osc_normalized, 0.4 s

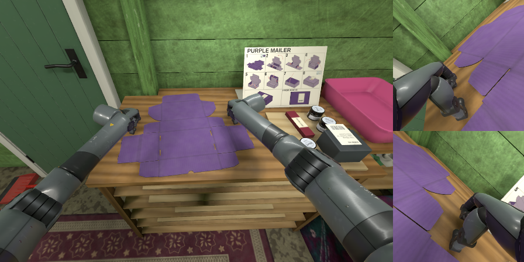R 814 -176 5, 18 3 -98, 96 21 18, 9, tips 17 16 108, 24 39 67, 6 44 75, -13 40 67. L 746 288 4, 18 -2 -98, -98 13 -18, 10, tips 17 -17 107, 25 -42 64, 6 -44 75, -13 -40 67. Base. Head 0 45. Camera 128 0 581, 71 0 -70, 0 -100 0

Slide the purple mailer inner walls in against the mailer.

[-0.044, -0.007, 0.013, 0.000, 0.000, 0.000, 0.76, 0.000, 0.000, 0.000, 0.001, 0.006, -0.007, 0.000, 0.000, 0.000, 0.000, 0.000, 0.000, -0.033, -0.005, 0.012, 0.000, 0.000, 0.000, 0.78, 0.000, 0.000, 0.000, 0.000, 0.000, 0.000, 0.000, 0.000, 0.000, 0.000, 0.000, 0.000, 0.000, 0.000, 0.000, 0.000, 0.000]
